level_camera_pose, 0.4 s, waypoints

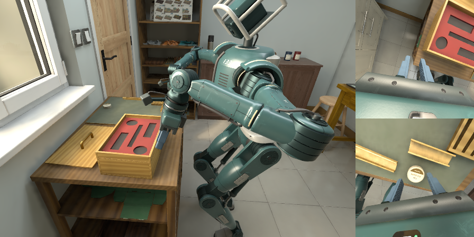R -17 516 1133, -1 100 -1, -43 0 90, 62. L -51 361 500, -34 94 -1, -2 1 100, 26. Base. Camera 578, 1 49 87, 100 -1 0
R496629533499600499457500590062 L487590375466594499498501600026 B500500500

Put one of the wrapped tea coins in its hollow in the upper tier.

R496637534501600500456500590062
